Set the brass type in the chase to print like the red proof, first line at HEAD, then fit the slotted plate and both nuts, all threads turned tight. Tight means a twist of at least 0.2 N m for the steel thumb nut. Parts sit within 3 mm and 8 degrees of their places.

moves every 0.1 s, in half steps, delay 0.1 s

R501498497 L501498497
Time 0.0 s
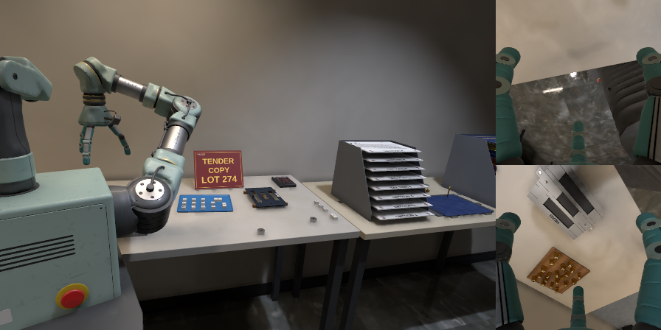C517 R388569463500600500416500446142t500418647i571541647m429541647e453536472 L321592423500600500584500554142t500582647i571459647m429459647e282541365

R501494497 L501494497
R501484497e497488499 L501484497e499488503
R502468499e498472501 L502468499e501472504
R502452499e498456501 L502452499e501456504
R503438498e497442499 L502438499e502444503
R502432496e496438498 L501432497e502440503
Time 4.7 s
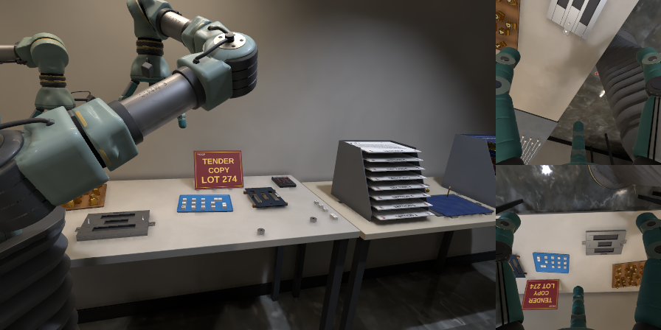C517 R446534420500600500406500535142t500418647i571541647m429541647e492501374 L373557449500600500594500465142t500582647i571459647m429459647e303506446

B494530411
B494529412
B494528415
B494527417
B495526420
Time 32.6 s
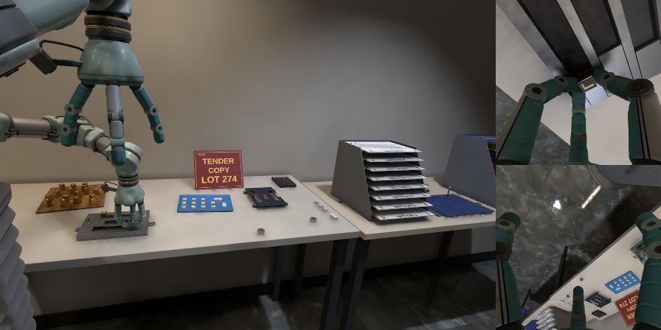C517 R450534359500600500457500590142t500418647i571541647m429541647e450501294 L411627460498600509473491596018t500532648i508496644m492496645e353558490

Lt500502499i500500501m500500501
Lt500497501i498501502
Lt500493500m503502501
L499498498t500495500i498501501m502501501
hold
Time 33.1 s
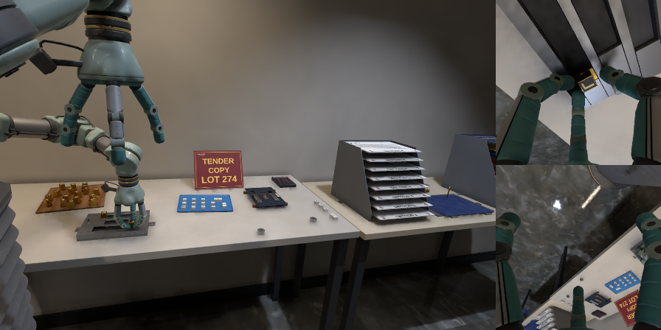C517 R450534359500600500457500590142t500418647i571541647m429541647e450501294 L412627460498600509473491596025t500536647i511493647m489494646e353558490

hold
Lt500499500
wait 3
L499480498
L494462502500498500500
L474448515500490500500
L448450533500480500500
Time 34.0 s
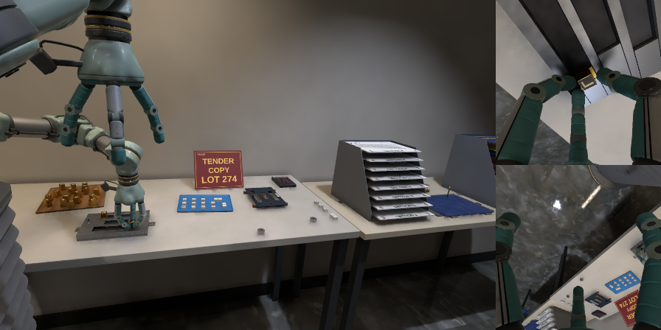C517 R450534359500600500457500590142t500418647i571541647m429541647e450501294 L412626460498600509473491596022t500534647i510494647m490494647e353557491

L416464557497462499500
L389478575496446498500
L372490586496430498500
L366494591496422498500
L364496592496416498500
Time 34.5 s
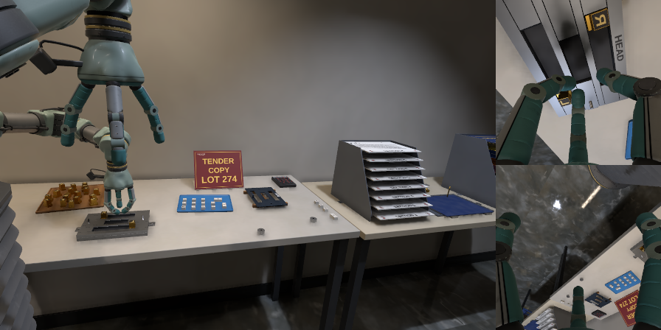C517 R450534359500600500457500590142t500418647i571541647m429541647e450501294 L396619471497600506449493586022t500534647i510494647m490494647e334553496

L366498591498412497500
L366498591498412497500
L366496591499412496500
L364496592498416494500
L366496591498420494500
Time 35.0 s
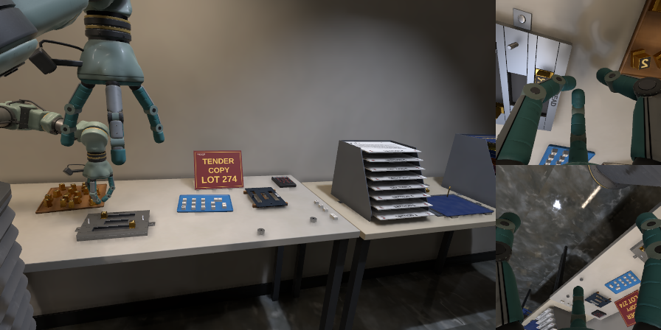C517 R450534360500600500457500590142t500418647i571541647m429541647e450501294 L367619491497600501407497537022t500534647i510494647m490494647e296545493

L375500582499430496500
L388504573501442497500e423464468
L411512558501458497500e447480475
L433518543502472499500
L459516525
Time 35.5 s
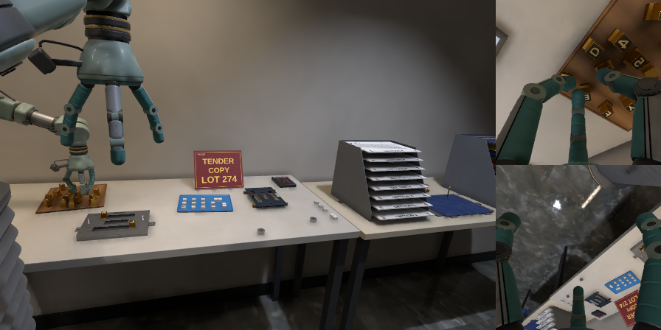C517 R450534360500600500457500590142t500418647i571541647m429541647e450501294 L344621507500600500400500495022t500534647i510494647m490494647e280538486

hold
hold
L499496498500500500500
hold
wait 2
L501508497500504500500
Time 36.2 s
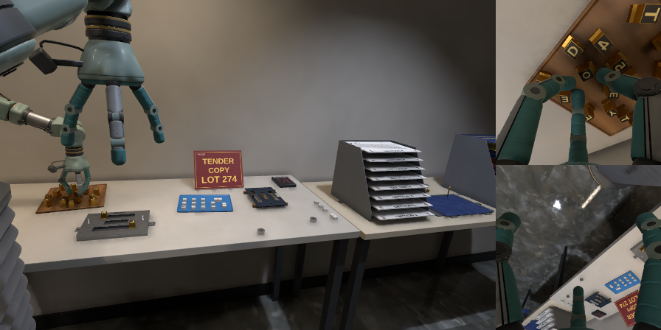C517 R450534360500600500457500590142t500418647i571541647m429541647e450501294 L341622509500600500400500490022t500534647i510494647m490494647e279538486

L501520497500506500500
L499530496
L499530496
L499524496
L499516498
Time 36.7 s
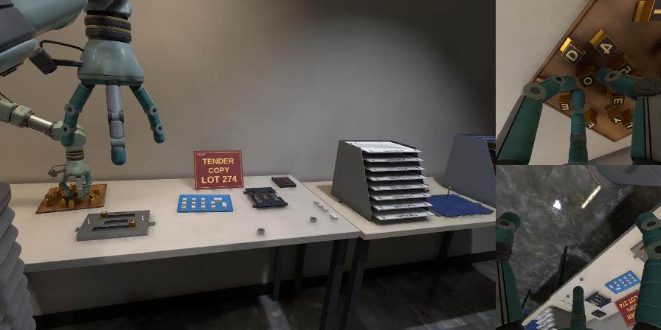C517 R450534360500600500457500590142t500418647i571541647m429541647e450501294 L341628509500600500400500493022t500534647i510494647m490494647e281539487

L499508498
hold
hold
hold
Lt500490500i492505496m508505496
Lt500485500
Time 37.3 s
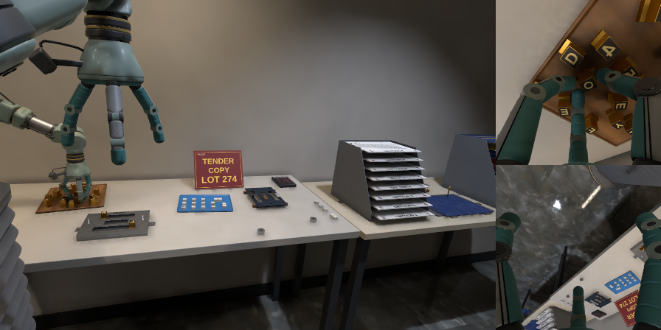C517 R450534360500600500457500590142t500418647i571541647m429541647e450501294 L341629509500600500400500493022t500534647i510494647m490494646e281539487

hold
Lt500484498m505503497
Lt500482497i492506495m509506495
Lt500479495i488510492m512510492
Lt500476490i487513489m512513490
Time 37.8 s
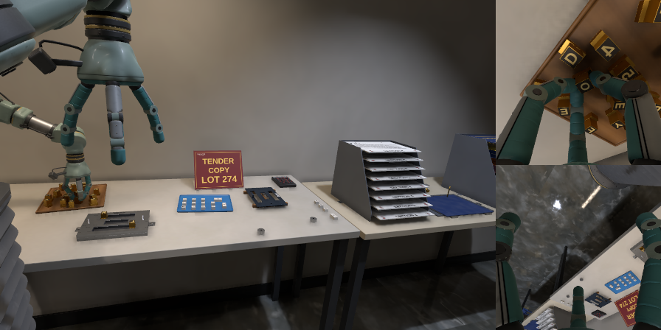C517 R450534359500600500457500590142t500418647i571541647m429541647e450501294 L341629509499600500400499493012t500523650i506493646m494493646e281539487

L501500497t500475487i488515489m512516489
Lt500477488i489517489m511518489
Lt500478488i490519488m510519488
hold
hold
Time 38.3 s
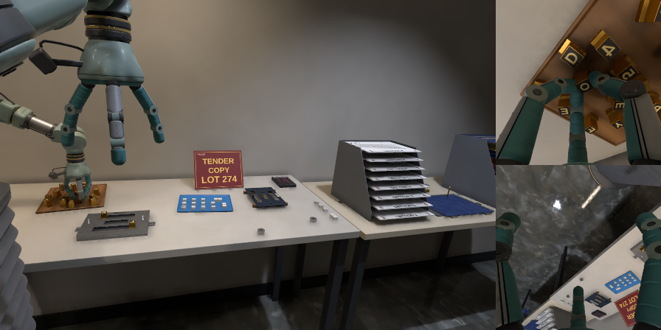C517 R450534360500600500457500590142t500418647i571541647m429541647e450501294 L341629509499600500400499493010t500523649i506495645m494495645e281539487

hold
L498480497
L498460497
L499424498
L498400497
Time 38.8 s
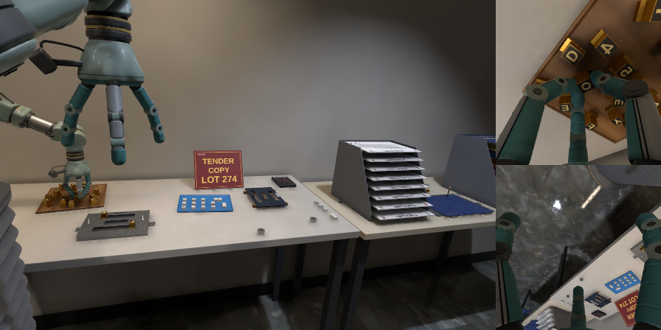C517 R450534360500600500457500590142t500418647i571541647m429541647e450501294 L341624509500600500400500493010t500525649i506496645m494496645e280538486

L498414497
L498446497
hold
hold
hold
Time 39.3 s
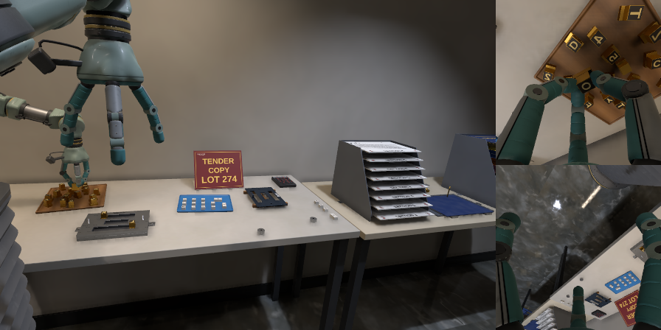C517 R450534359500600500457500590142t500418647i571541647m429541647e450501294 L341614509500600500400500493010t500525649i506496645m494496645e277536485

hold
L526496475500512500500
L557496452501528502500
L595496423501550504500
L620496407501568504500
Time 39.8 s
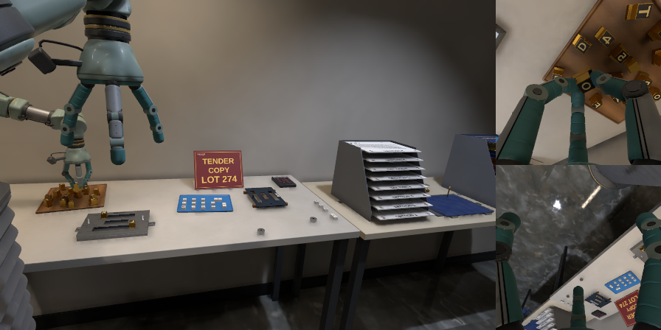C517 R449534360500600500457500590142t500418647i571541647m429541647e450501294 L345614506499600500400499501010t500525649i506496645m494496645e279537486

L636496394502582506500
L641498390502590506500
L641498388503596505500e661556538
L641496388503598505500e672546529
L641494388505598504500e683532517
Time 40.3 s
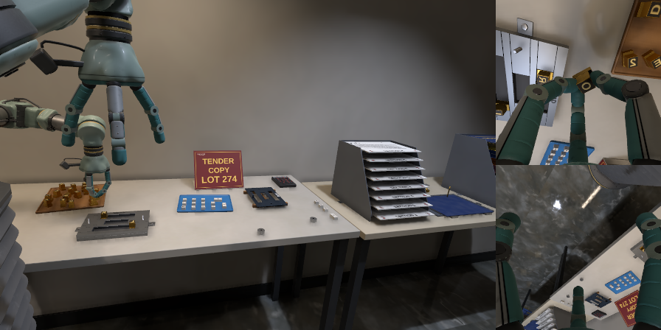C517 R450534360500600500457500590142t500418647i571541647m429541647e450501294 L375614483496600503421495561010t500525649i506496645m494496645e309549496

L640494389505594504500
L631498394505584504500
L620502402504572502500
L598512419503552501500
L572518439503534501500
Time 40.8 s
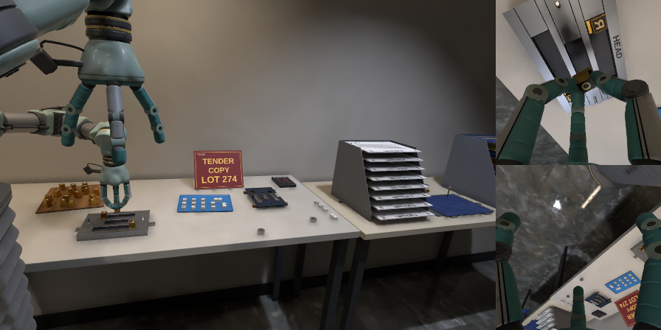C517 R450534359500600500457500590142t500418647i571541647m429541647e450501294 L399615465496600508463491592010t500525649i506496645m494496645e337552495

L543516464502518499500
hold
hold
hold
hold
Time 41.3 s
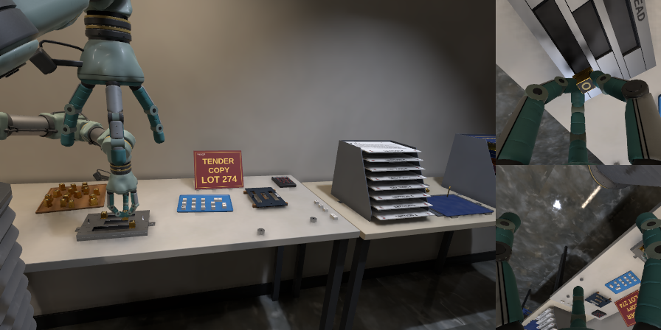C517 R450534359500600500457500590142t500418647i571541647m429541647e450501294 L407617459497600509474490596010t500525649i506496645m494496645e349555492

hold
L498518497497500499500
L498536497496500498500
L495546496
L496540498
L499528498
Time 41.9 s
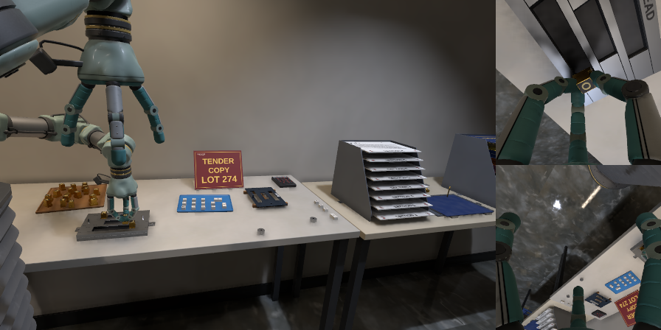C517 R450534359500600500457500590142t500418647i571541647m429541647e450501294 L406623459498600508474492596010t500525649i506496645m494496645e348559492

L501518497
L501514497
L501510497
L501506497
hold
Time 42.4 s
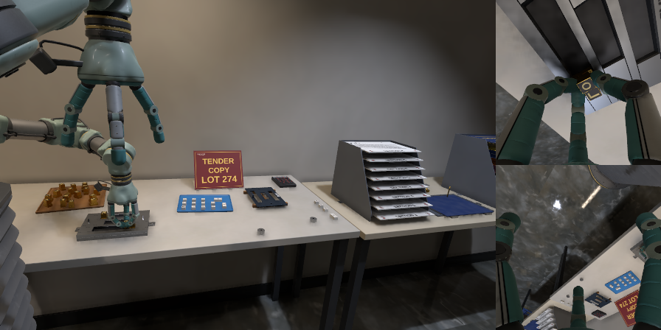C517 R450534359500600500457500590142t500418647i571541647m429541647e450501294 L407627459498600507473492596010t500525649i506496645m494496645e348561491

hold
hold
Lt500510500i504498500m496498500
Lt500514498i507496500m493496500
Lt500511497i507495500m493495500
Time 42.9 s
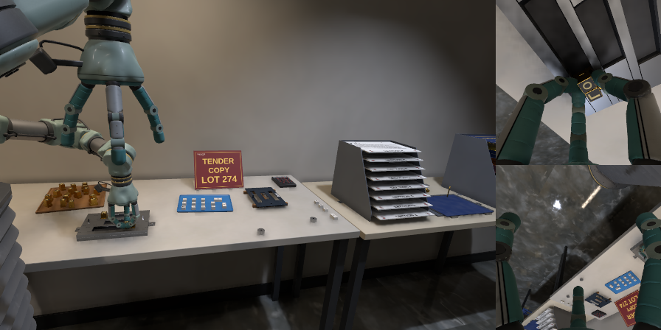C517 R450534359500600500457500590142t500418647i571541647m429541647e450501294 L407627459498600507474492596018t500532648i509496644m492496644e348561491

Lt500513498i505496501
Lt500502500i500500502m500500502
Lt500497501i498501502
Lt500493500i497502501m503502502
hold
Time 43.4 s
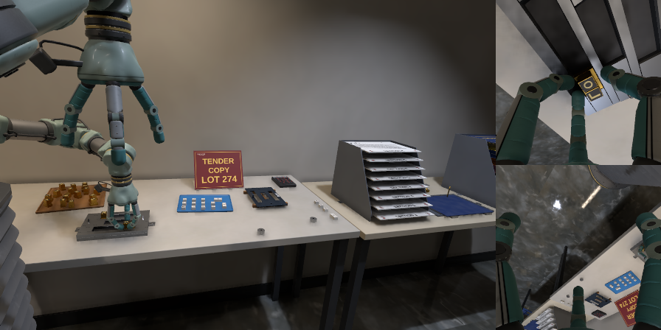C517 R450534359500600500457500590142t500418647i571541647m429541647e450501294 L407627458498600507474492596026t500537647i511493646m489493646e348561491

L499498498i499501500m501501500
Lt500499500
Lt500499500
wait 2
L499480498
L494462502
L473448513500502500500
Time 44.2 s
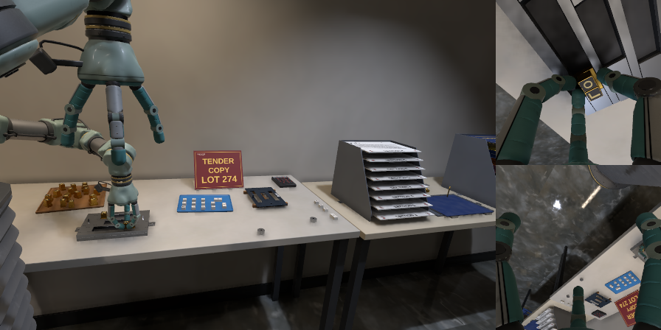C517 R450534359500600500457500590142t500418647i571541647m429541647e450501294 L407626458498600507473492596023t500534647i510494646m490494646e349561491

L445450530497506499500
L409464552497510499500
L383480570497514499500
L365490579497518499500
L359496584497520499500
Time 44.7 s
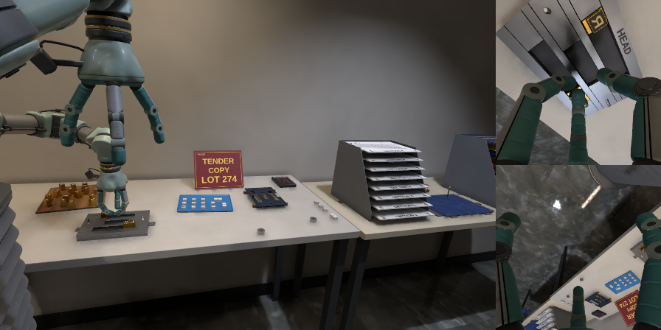C517 R450534359500600500457500590142t500418647i571541647m429541647e450501294 L393619467499600506479494598023t500534647i510494646m490494646e335555495

L356496583497522499500
L356498583498524501500
L357496582498524501500
L357496582498524501500
L357496582496524501500
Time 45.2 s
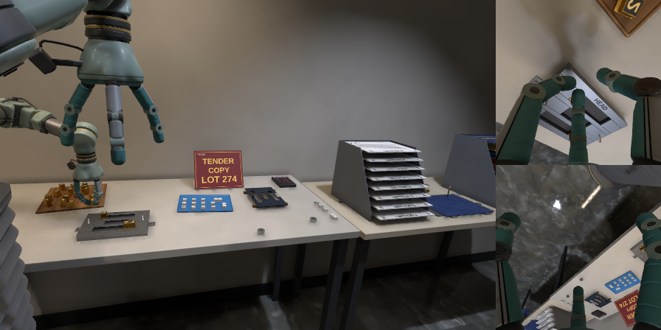C517 R450534360500600500457500590142t500418647i571541647m429541647e450501294 L362619486500600504496496600023t500534647i510494646m490494646e294544492

L359496584496524501500
L359496584497524499500e391456443
L359496584498524501500
L359496584498522501500
L359498581498522501500
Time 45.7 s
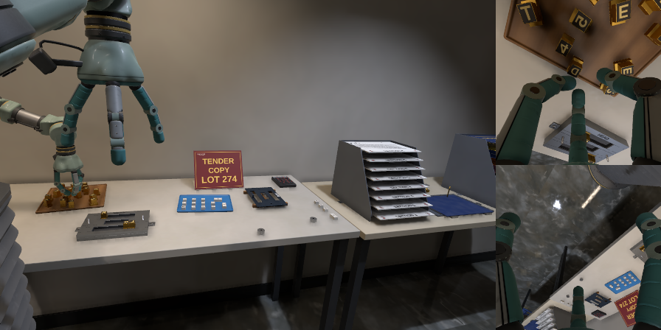C517 R450534360500600500457500590142t500418647i571541647m429541647e450501294 L337619501500600501511498599023t500534647i510494646m490494646e275536483

L367500578498518501500
L380504569500516500500e462486468
L404512555500512500500
L428518539
L457516522
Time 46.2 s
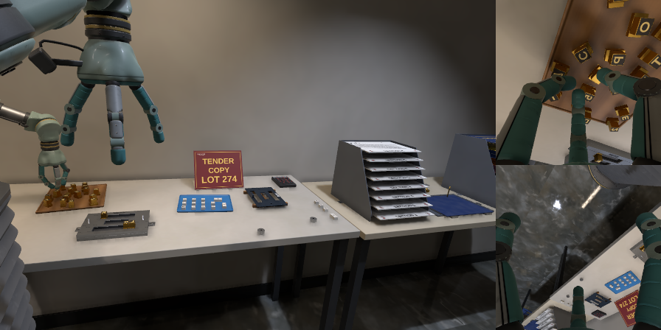C517 R450534360500600500457500590142t500418647i571541647m429541647e450501294 L312621516500600500522500598023t500534647i510494646m490494646e264531475

L478508510
hold
hold
hold
L501508497500496500500
L501520497500494500500
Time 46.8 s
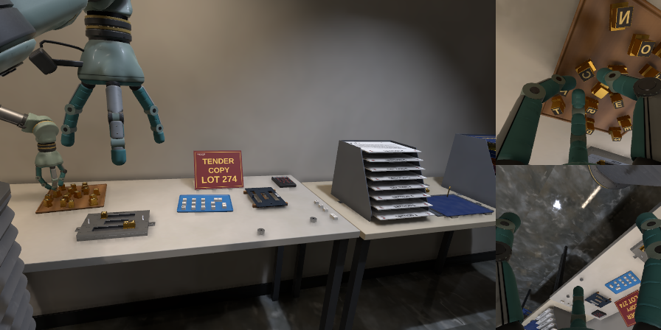C517 R450534360500600500457500590142t500418647i571541647m429541647e450501294 L309622518500600500523500597023t500534647i510494646m490494646e263531474

L502530496500494500500
L501530497
L501524497
L499516498
hold
